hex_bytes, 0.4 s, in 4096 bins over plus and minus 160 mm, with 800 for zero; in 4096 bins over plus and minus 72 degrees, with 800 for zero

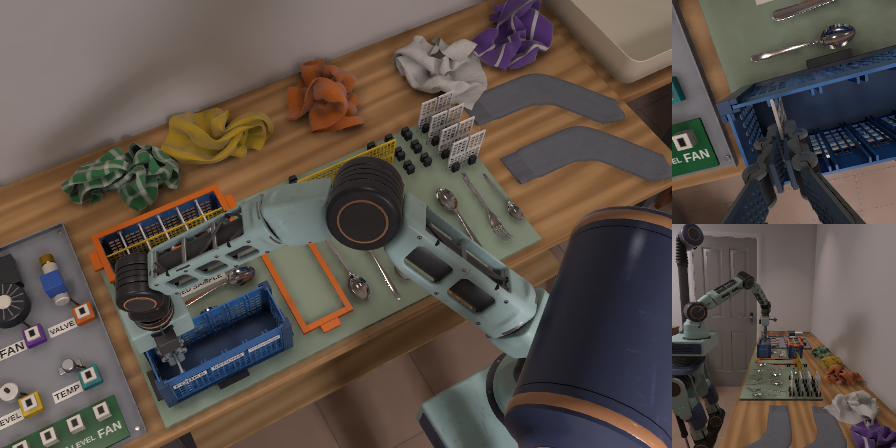R -256 1183 440, 0 100 0, 88 0 48, 2. Base. Camera 2134, 2 86 51, 100 -2 0

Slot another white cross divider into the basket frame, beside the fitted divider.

7FE7FC803802806800CC0800800800
